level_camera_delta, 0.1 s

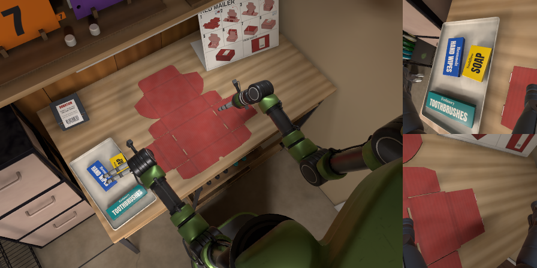R 268 1193 739, 13 82 56, 84 -39 37, 126, tips 0 -103 127, 12 102 129, -12 102 129. L -199 1193 407, -57 82 6, 63 40 67, 126, tips 0 103 127, 12 -102 129, -12 -102 129. Base. Camera 2094, 7 90 42, 100 -8 0

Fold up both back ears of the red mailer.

R500500499500500500500t500500500i500500500m500500500 L500500499500500500500t500500500i500499500m500499500 B521460507
